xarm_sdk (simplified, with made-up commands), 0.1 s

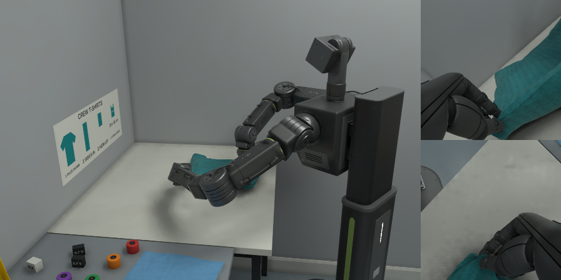R 334 141 44, 20 -36 -91, -45 79 -42, 0, tips 12 36 105, 18 45 106, 1 44 106, -10 38 102, -23 40 92. L 531 291 44, 35 -36 -87, -60 62 -50, 0, tips 12 -31 105, 18 -45 106, 1 -43 107, -11 -38 102, -23 -39 92. Base. Camera -674 1262 775, 69 -63 -34, -68 -73 -3
right.set_servo_cartesian([333.6, 141.5, 43.5, -155.4, -0.2, -150.6])
right.set_gripper_position(0)
right.move_thumb(12.2, 35.5, 104.7)
right.move_index(18.3, 45.3, 106.2)
right.move_middle(0.8, 43.7, 105.7)
right.move_ring(-10.3, 38.0, 102.1)
right.move_little(-23.4, 39.7, 92.0)
left.set_servo_cartesian([531.1, 291.1, 43.6, -150.0, 0.1, -136.0])
left.set_gripper_position(1)
left.move_thumb(12.1, -31.4, 104.9)
left.move_index(18.2, -44.9, 106.3)
left.move_middle(0.9, -43.3, 106.5)
left.move_ring(-10.9, -38.1, 102.2)
left.move_little(-23.3, -39.5, 91.8)
base.move(0.0, 0.0, 0.0)

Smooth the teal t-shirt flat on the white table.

right.set_servo_cartesian([327.8, 148.4, 31.0, -154.4, -0.2, -149.9])
right.move_thumb(17.0, 68.9, 85.3)
right.move_index(15.9, 25.3, 96.6)
right.move_middle(4.0, 33.4, 100.3)
right.move_ring(-10.9, 37.9, 102.6)
right.move_little(-23.3, 40.4, 92.0)
left.set_servo_cartesian([526.5, 298.5, 30.6, -150.1, 0.1, -136.0])
left.set_gripper_position(0)
left.move_thumb(17.0, -67.2, 85.1)
left.move_index(15.3, -22.1, 95.3)
left.move_middle(4.7, -30.5, 99.4)
left.move_ring(-10.9, -38.8, 102.2)
left.move_little(-23.2, -40.2, 91.8)
